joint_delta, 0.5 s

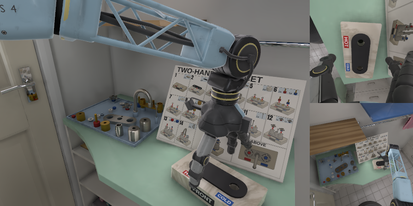R joints 19 19 -7 88 3 73 -16, 658 -277 906, 1 0 -100, 98 -19 1, 149, tips 0 -88 176, 30 124 157, 0 84 178, -30 121 160. Torso joints 172. Camera 249 -393 1250, 72 56 -40, 61 -79 -1

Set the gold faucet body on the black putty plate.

R395431510562417445679466t500516500i500500500m500480500r500503497
